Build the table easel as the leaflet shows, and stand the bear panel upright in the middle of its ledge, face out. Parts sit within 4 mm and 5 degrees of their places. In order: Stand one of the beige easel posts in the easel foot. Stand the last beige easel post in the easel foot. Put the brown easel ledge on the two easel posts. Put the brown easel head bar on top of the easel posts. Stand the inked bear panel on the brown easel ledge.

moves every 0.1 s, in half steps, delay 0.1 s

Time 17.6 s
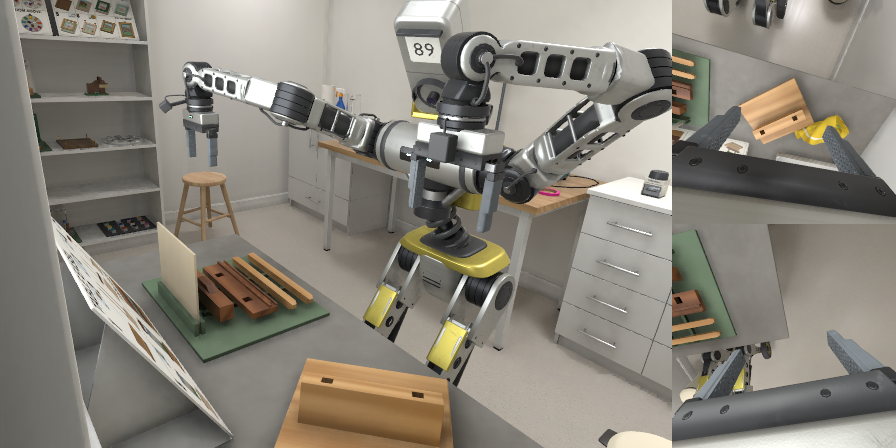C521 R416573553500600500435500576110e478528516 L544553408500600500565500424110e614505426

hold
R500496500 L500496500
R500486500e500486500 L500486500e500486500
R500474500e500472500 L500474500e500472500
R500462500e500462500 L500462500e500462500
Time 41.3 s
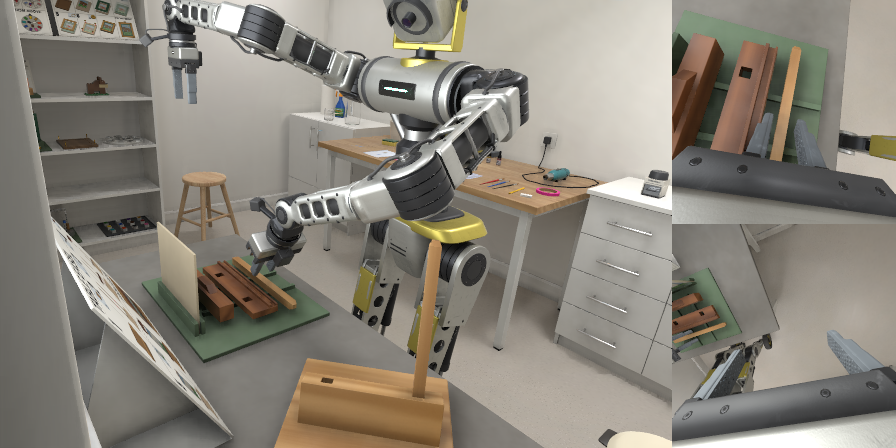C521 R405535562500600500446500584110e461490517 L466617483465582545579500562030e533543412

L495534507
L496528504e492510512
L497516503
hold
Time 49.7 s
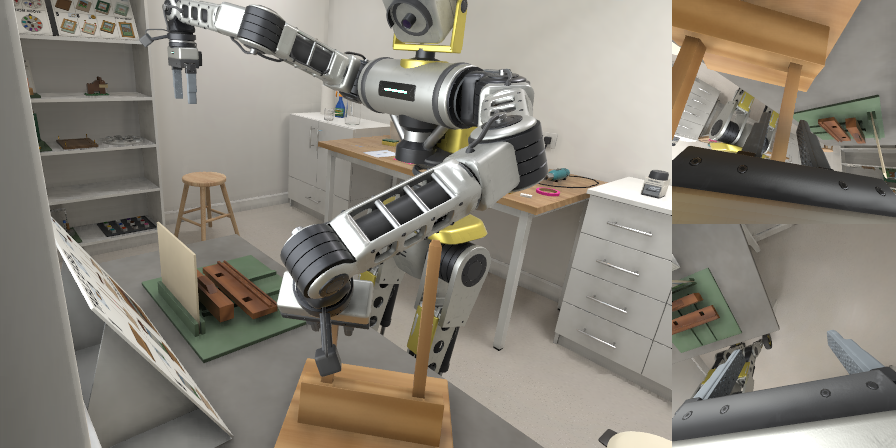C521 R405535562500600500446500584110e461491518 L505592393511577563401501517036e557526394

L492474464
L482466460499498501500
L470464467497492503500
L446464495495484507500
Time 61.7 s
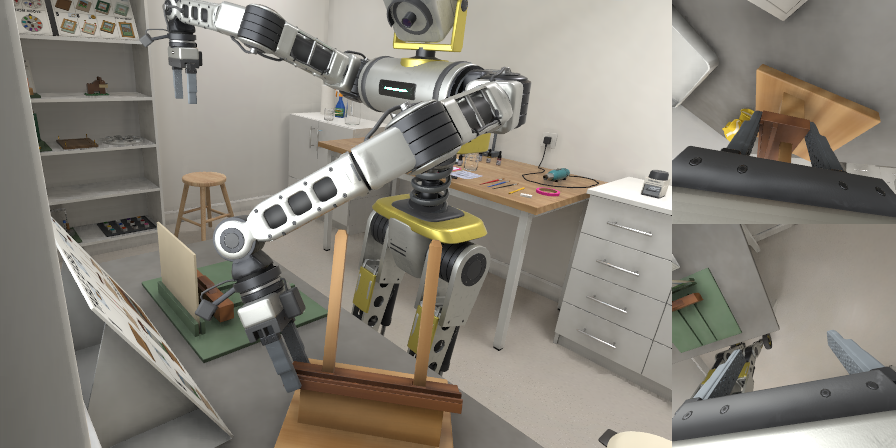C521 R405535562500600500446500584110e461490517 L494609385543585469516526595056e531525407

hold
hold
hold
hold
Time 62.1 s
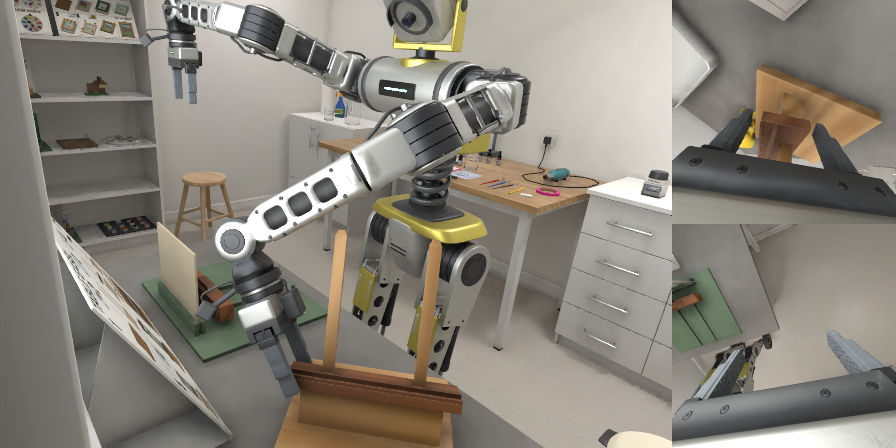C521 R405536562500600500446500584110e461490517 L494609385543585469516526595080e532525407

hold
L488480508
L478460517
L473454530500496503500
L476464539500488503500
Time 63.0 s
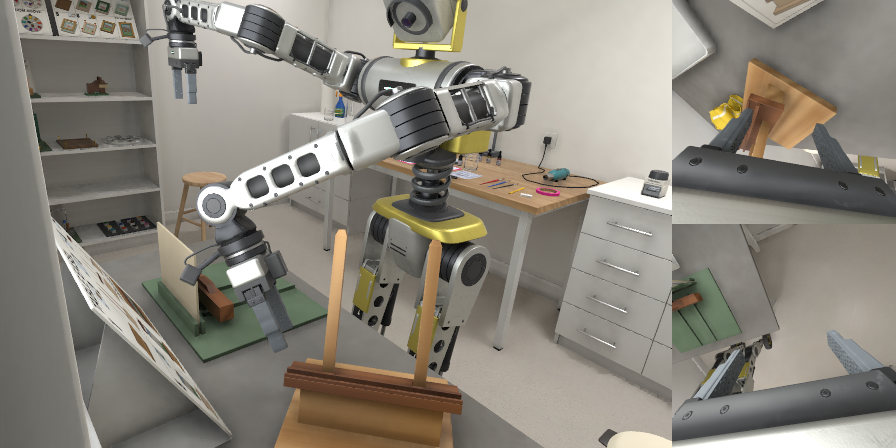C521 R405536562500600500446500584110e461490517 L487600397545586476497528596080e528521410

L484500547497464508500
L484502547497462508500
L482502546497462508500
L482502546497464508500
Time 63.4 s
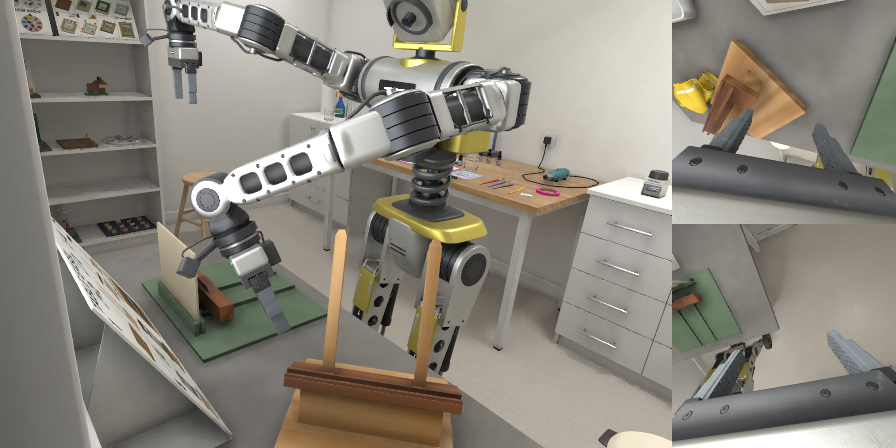C521 R405536562500600500446500584110e461490517 L483600407544589487468529590080e525522412

L482502546498464507500
L481502544498464507500
L478502544497464508500
L478504547497464508500
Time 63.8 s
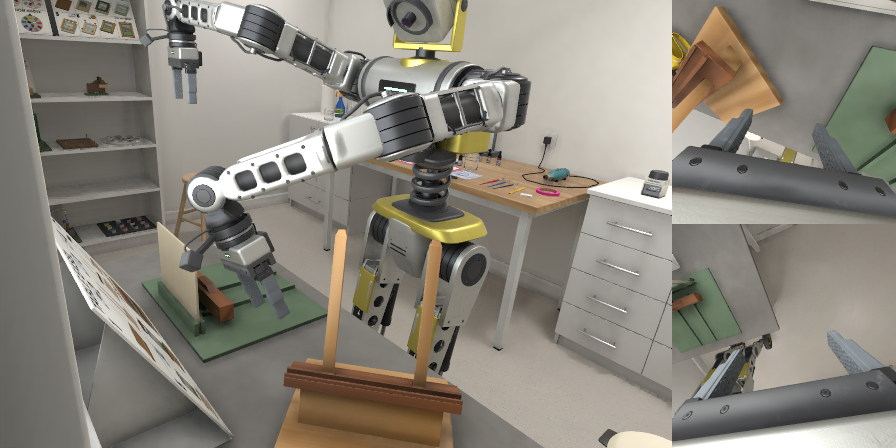C521 R405536562500600500446500584110e461490517 L479600417541591497444528578080e523523414

L478504544497462508500
L477504543497462508478
L477502543498464507500
L475502544498464507500
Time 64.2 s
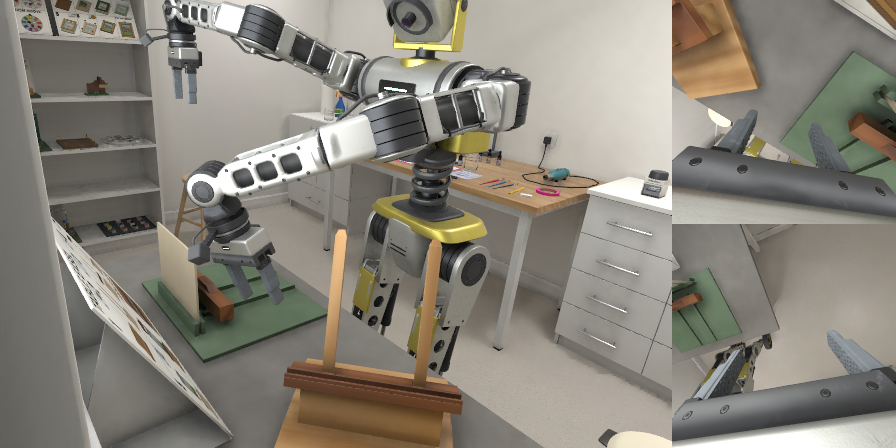C521 R405535562500600500446500584110e461490517 L474601427535593505423526558058e522524416

L474504543497464508500
L474506540497464508500
L474504540497462508500
L473504541497462508500
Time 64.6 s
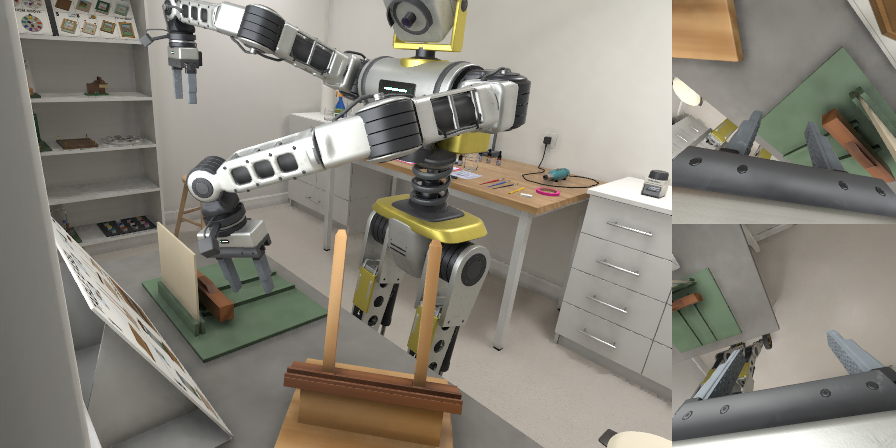C521 R405536562500600500446500584110e461490517 L469602436527595512409522534058e521525417

L471504540497464508500
L470506538498464507500e488496514
L470506538498464507500
L469504537497464508500
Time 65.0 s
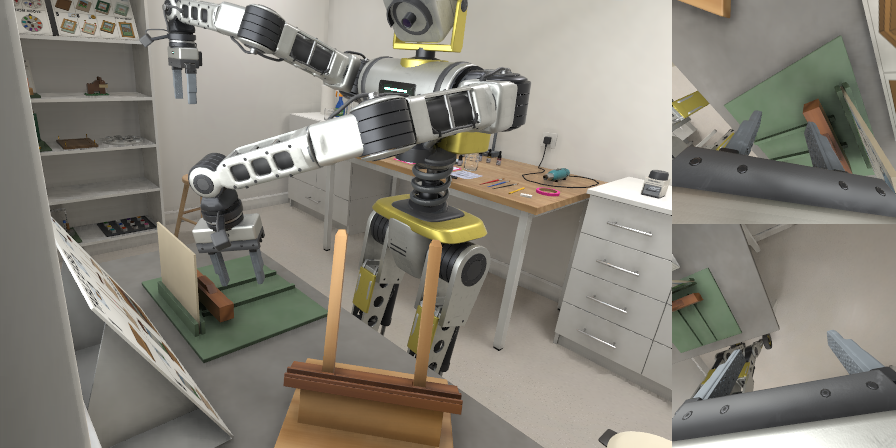C521 R405536562500600500446500584110e461491517 L462603444518597516402517507058e519524420

L469504537497464508500
L467506535497462508500
L469508534497462508500
L467508532497464508500
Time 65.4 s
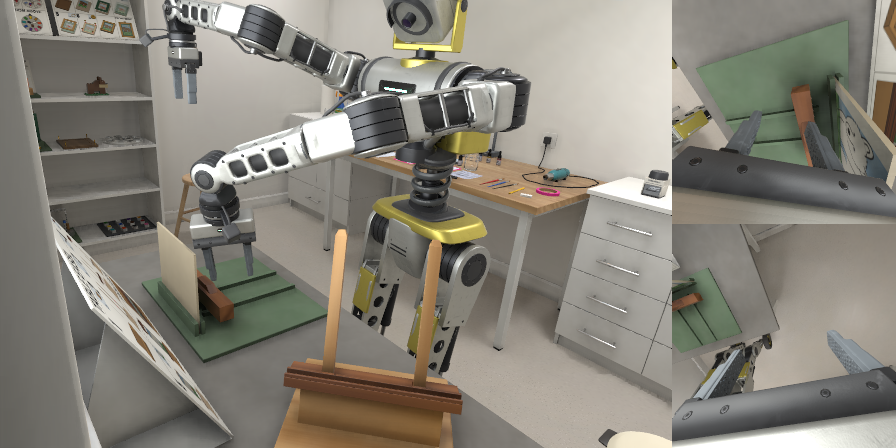C521 R405535562500600500446500584110e461491518 L455604452507598517403511479058e516524423

L465508532497464508500
L463508531497464508500
L465512530497464508500
L466514528497466508500
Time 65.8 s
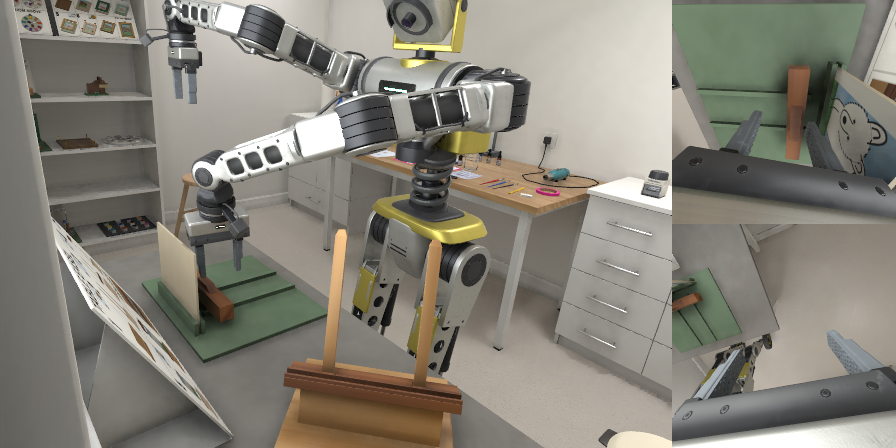C521 R405535562500600500446500584110e461491518 L448606459497599515412504453058e513525428

L468520524498472507500
L474524519498482504500
L485518511
L494506503500498500500
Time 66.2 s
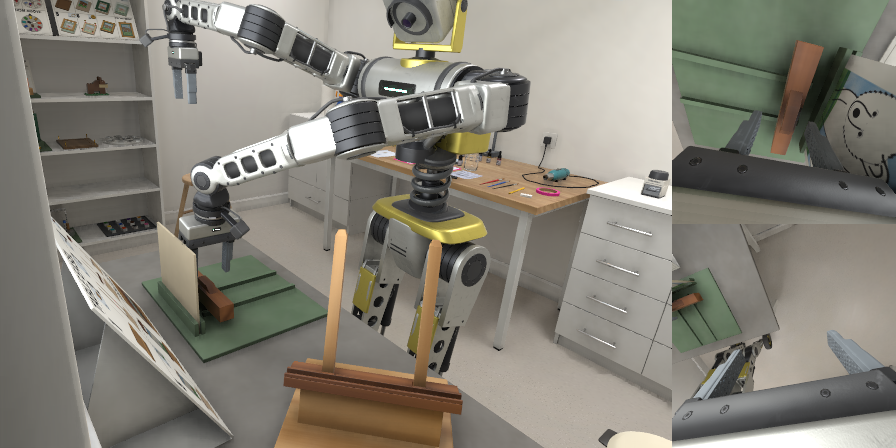C521 R405536562500600500446500584110e461491518 L442610464491599512421500438058e510528435

hold
hold
L500516500
L499532499
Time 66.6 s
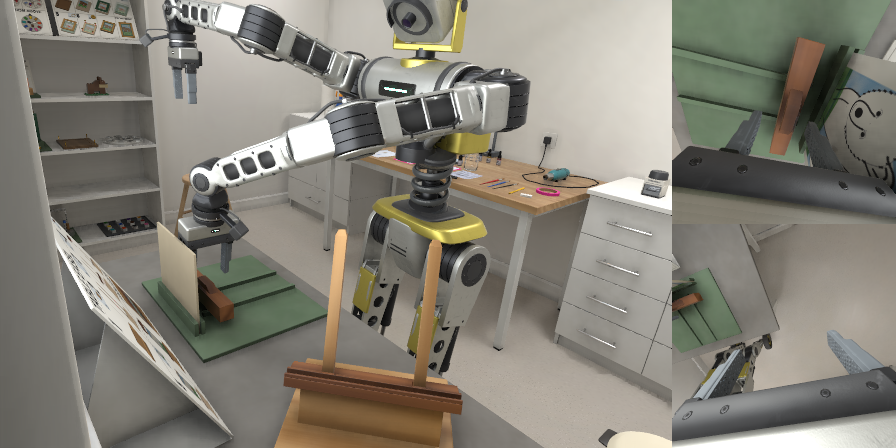C521 R405535562500600500446500584110e461491518 L441611464491599512422500438058e510529436

L499538501
L499536501
L500534503
L499530501
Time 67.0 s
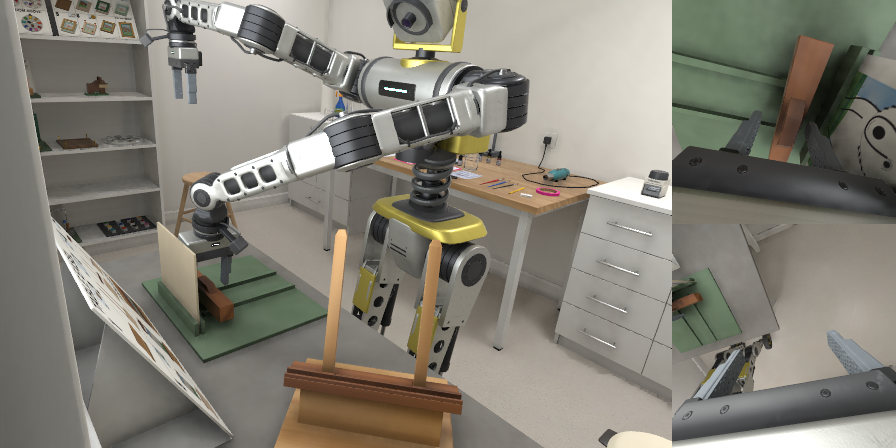C521 R405535562500600500446500584110e461491518 L441619464491599512422500438058e509534439

L499518501
hold
hold
L499500499500500500460
hold
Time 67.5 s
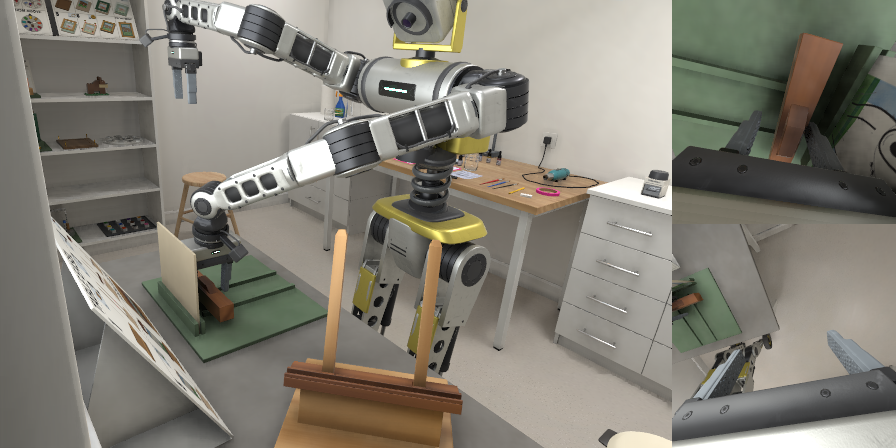C521 R405535562500600500446500584110e461491518 L441622465491599512422500438058e509537442

hold
L501500501
hold
hold
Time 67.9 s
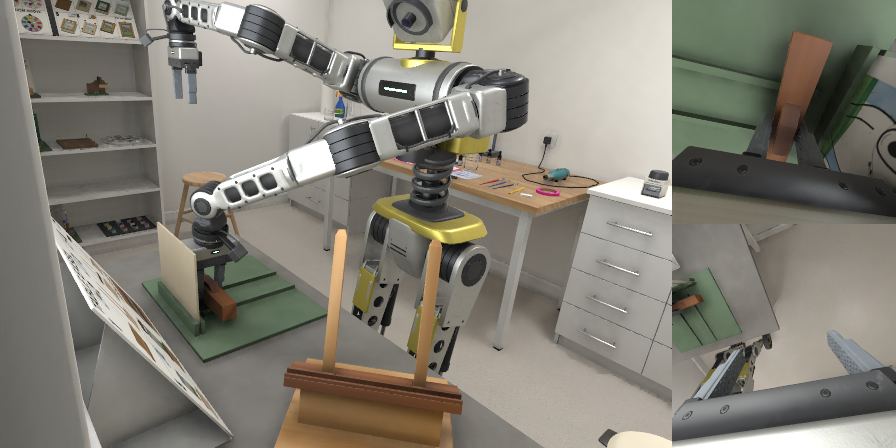C521 R405535562500600500446500584110e461491518 L441622464491599512422500438029e509537442

L503484500
L506468503
L507448505
L510438508
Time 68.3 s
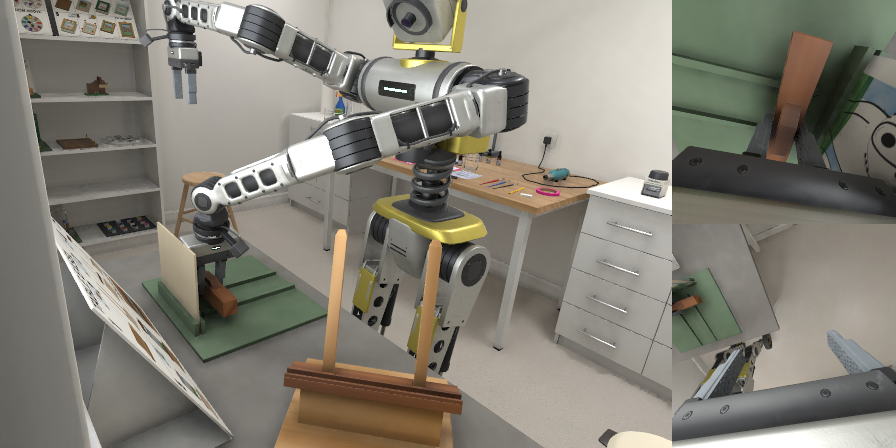C521 R405536562500600500446500584110e461491518 L441619465491599512422500438029e509534439

L508444506
L507462505500500500500
L504480504
hold
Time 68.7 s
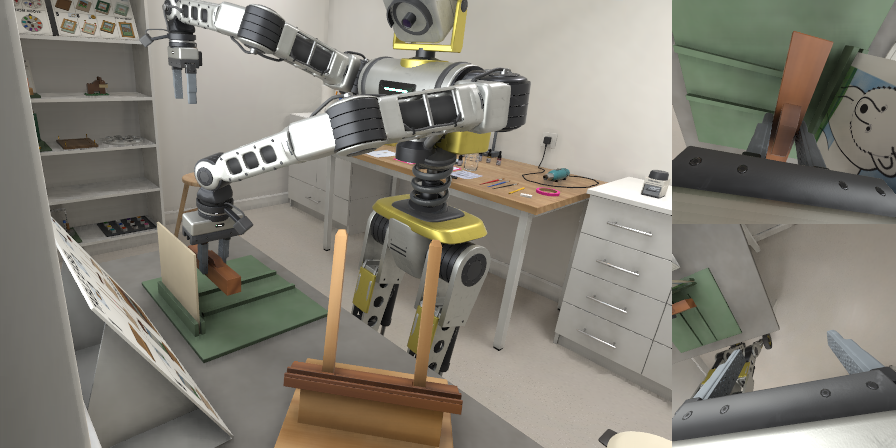C521 R405535562500600500446500584110e461491518 L443608466490599512422500438029e510526434

hold
hold
L510480493500506500500
L523462487499514499500
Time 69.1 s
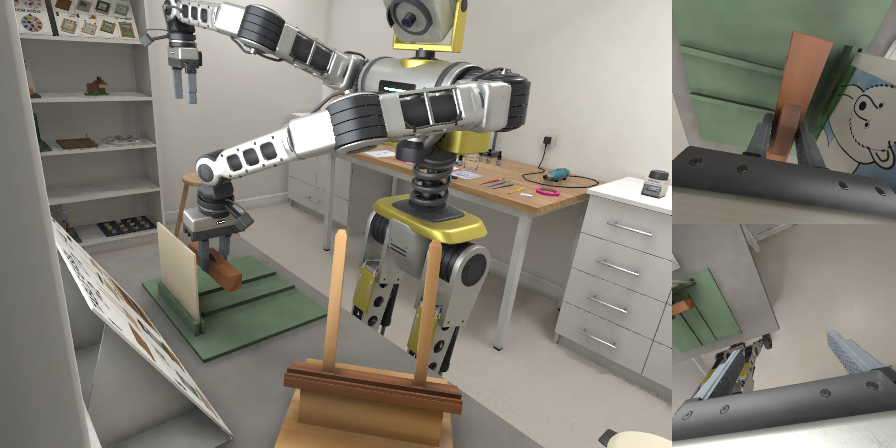C521 R405536562500600500446500584110e461491518 L444607466491599512421500438029e510525434

L532454479497524497500
L541458476499532496500
L544462474499536496500
L544464471497538494500
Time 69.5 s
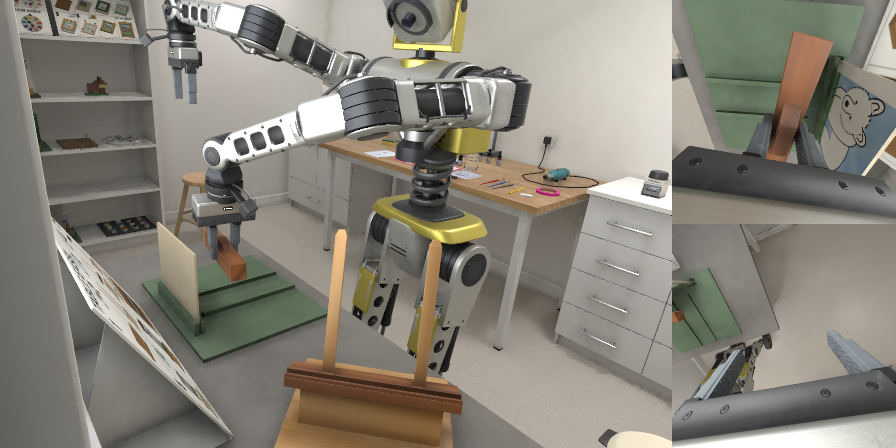C521 R405536562500600500446500584110e461491518 L451597461495599512411501455029e514518426

L544466471496540493500
L544468471497538494500
L544468471497538494500
L545468470497538494500
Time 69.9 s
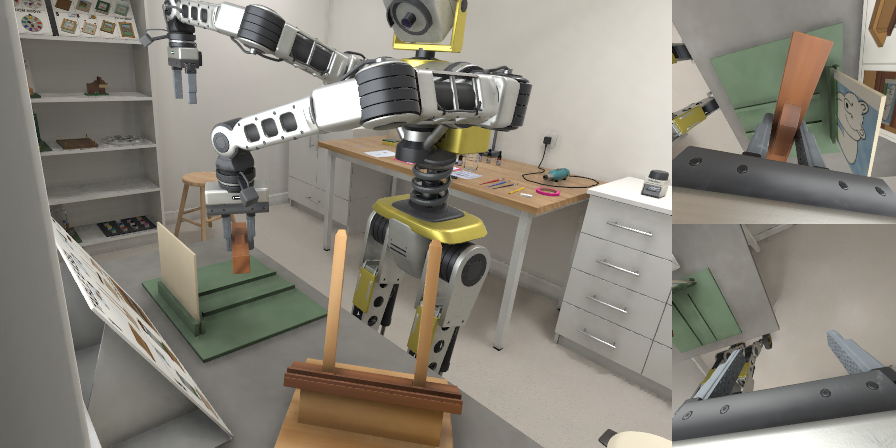C521 R405536562500600500446500584110e461491518 L461590455502599511402504482029e519513418

L544468468497538494500
L544470468497538494500
L544470468497538494500
L544470468497538494500
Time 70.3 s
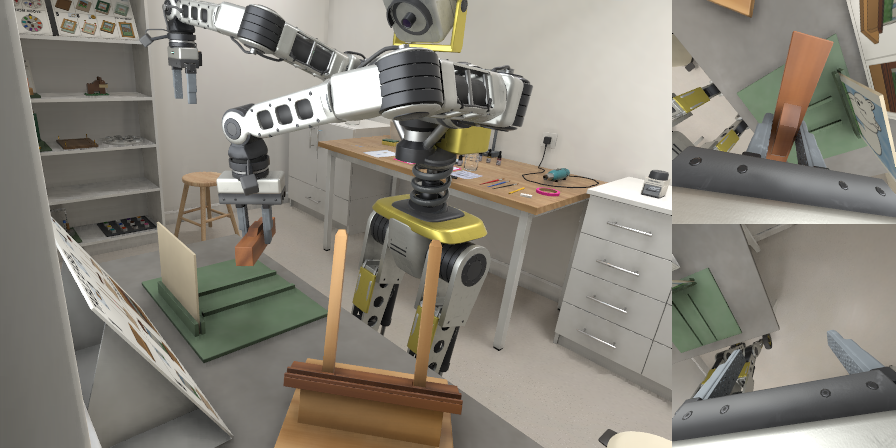C521 R405536562500600500446500584110e461491518 L470584448508599507401508511029e525508412

L543468467496538496500
L544470465496536496500
L543470464497536494500
L543472464497538494500
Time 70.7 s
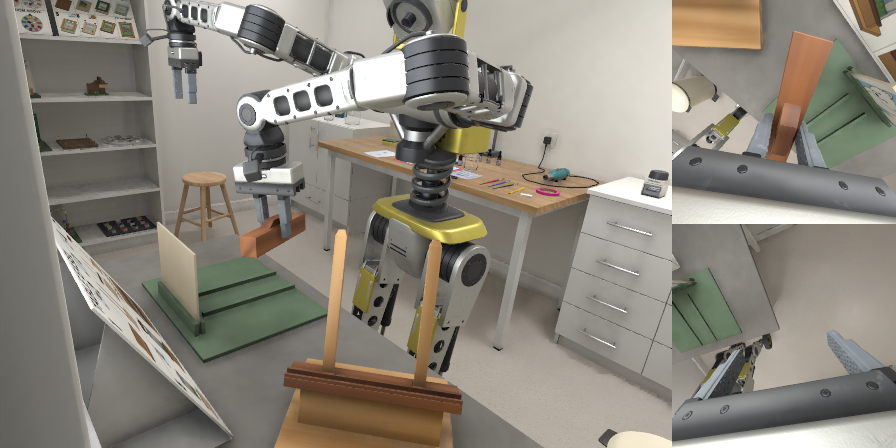C521 R405536562500600500446500584110e461491518 L480577441513599502408511538029e533504407

L541470465497538494500
L541470465497538494500e535476485
L543472464496538496500
L543472464496538496500
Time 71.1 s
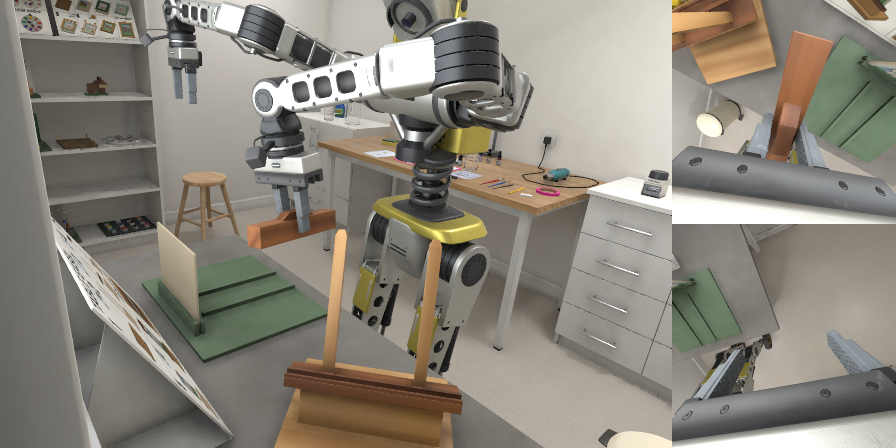C521 R405535562500600500446500584110e461491518 L489571433516599495424516563029e540500403

L543472464497538494500
L541472462497538494500
L540472461497536494500
L541472462497536494500
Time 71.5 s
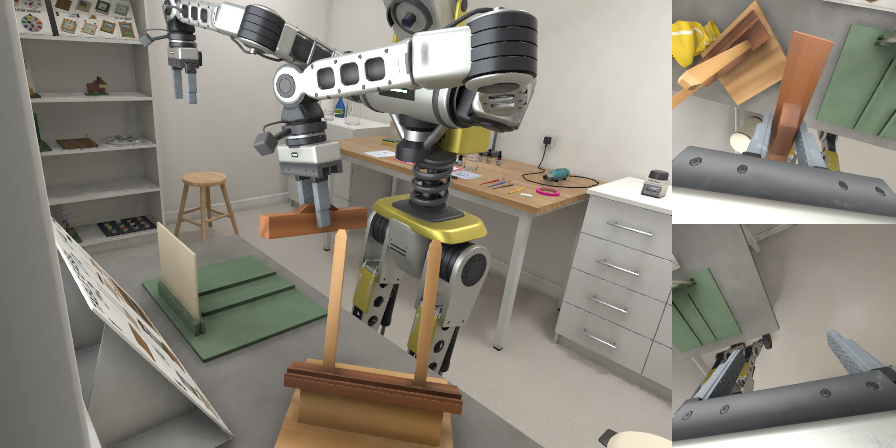C521 R405536562500600500446500584110e461491518 L498565425517598488445520581029e550497399

L540472464496538496500
L539474462496538496500
L540474461497538494500
L540474461497538494500
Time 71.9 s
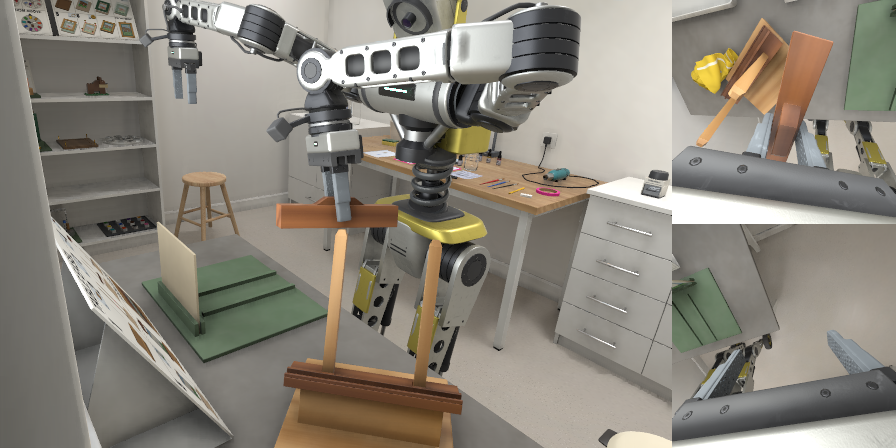C521 R405536562500600500446500584110e461491518 L507559417517597481471523593029e560495396

L539474459496538496500
L539476459496538496500e555496495
L540476458497538494500
L540478458497536494500
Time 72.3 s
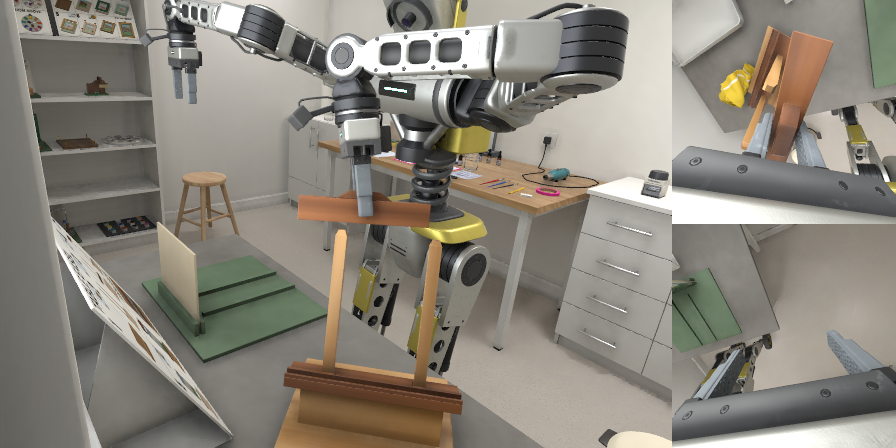C521 R405535562500600500446500584110e461490518 L515554408513596475499526597029e573495394

L536488459496526496500
L530496462497516497500
L518498478
hold
